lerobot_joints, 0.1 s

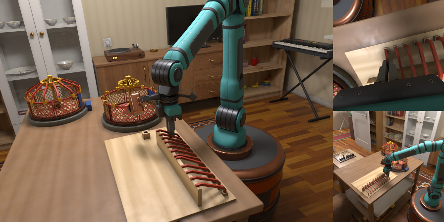R joints 8 -1 117 1 64 33, 617 -71 47, 0 1 -100, 67 75 0, 5. Base. Camera 1317 313 489, -80 -45 -40, -47 88 -6
{"j1.pos": 8.4, "j2.pos": -0.6, "j3.pos": 116.6, "j4.pos": 0.9, "j5.pos": 63.5, "j6.pos": 33.0, "grip.pos": 5, "forward.pos": 0.0, "left.pos": 0.0, "turn_left.pos": 0.0}

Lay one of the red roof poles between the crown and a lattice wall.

{"j1.pos": 8.3, "j2.pos": -1.7, "j3.pos": 114.3, "j4.pos": 0.8, "j5.pos": 66.9, "j6.pos": 33.1, "grip.pos": 0, "forward.pos": 0.1, "left.pos": -0.1, "turn_left.pos": 0.0}
